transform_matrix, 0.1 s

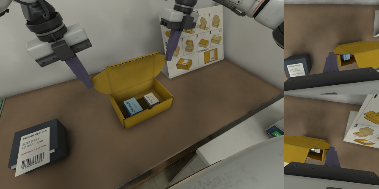R 542 -318 158, -2 17 -99, 12 -98 -17, 0. L 502 10 157, 2 -17 -98, 12 -98 17, 0. Base. Camera 144 -31 440, 63 -27 -73, -39 -92 0
right matrix: 0.993 0.116 -0.018 0.542 0.117 -0.979 0.168 -0.318 0.002 -0.169 -0.986 0.158; gripper: 0.000
left matrix: 0.993 0.116 0.017 0.502 0.118 -0.978 -0.173 0.010 -0.003 0.174 -0.985 0.157; gripper: 0.000
base: 0.000 0.000 0.000

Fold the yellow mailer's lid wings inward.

right matrix: 0.993 0.116 -0.017 0.525 0.117 -0.978 0.170 -0.314 0.003 -0.171 -0.985 0.158
left matrix: 0.993 0.116 0.019 0.487 0.118 -0.978 -0.174 0.002 -0.002 0.175 -0.985 0.158
